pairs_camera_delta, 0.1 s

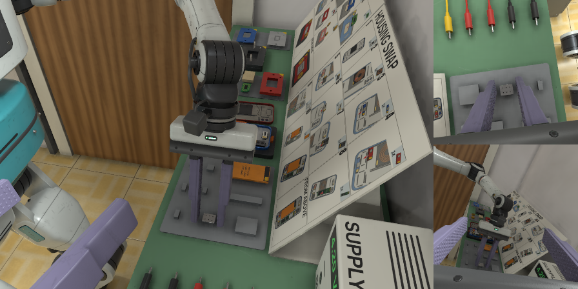R -129 50 287, 43 -55 71, 87 5 -49, 128. L -14 121 622, -7 92 39, -98 -14 15, 33. Camera 533, 0 -74 -67

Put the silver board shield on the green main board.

L: position x=+0 y=+0 z=+0 rotation rx=+0.0 ry=-0.1 rz=+0.1 grip=-11
